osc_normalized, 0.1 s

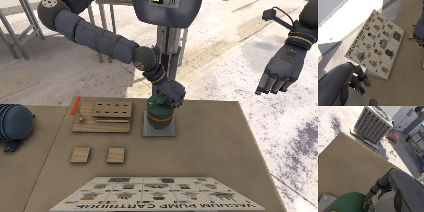R 407 119 995, 0 2 -100, -5 100 2, 0, tips 15 36 124, 16 59 125, 6 44 68, -10 40 61, -21 40 55. L 418 371 1150, 1 -1 -100, -91 42 -1, 15, tips 17 -26 106, 17 -68 108, 7 -44 74, -10 -40 66, -21 -39 59. Base. Camera 865 143 1490, -65 -11 -75, -23 97 6

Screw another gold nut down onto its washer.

[0.000, 0.000, 0.000, -0.004, 0.000, -0.236, 0.99, 0.000, 0.000, 0.000, 0.000, 0.000, 0.000, 0.000, 0.000, -0.006, 0.000, 0.003, -0.010, -0.002, 0.001, -0.008, 0.000, 0.000, 0.000, 0.000, 0.000, 0.000, 0.68, 0.000, 0.000, 0.000, 0.000, 0.000, 0.000, 0.000, 0.000, 0.000, 0.000, 0.000, 0.000, 0.000, 0.000, 0.000, 0.000, 0.000, 0.000]
